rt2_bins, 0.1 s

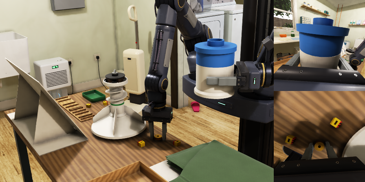R 410 -51 754, 0 0 -100, 62 -79 0, 38. L 461 270 1090, 73 -68 0, -68 -73 0, 98. Base. Camera 1086 877 1356, -50 -80 -34, -83 55 -5

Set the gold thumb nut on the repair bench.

0 128 128 128 128 128 128 153 128 128 128 128 128 128 51 128 128 128
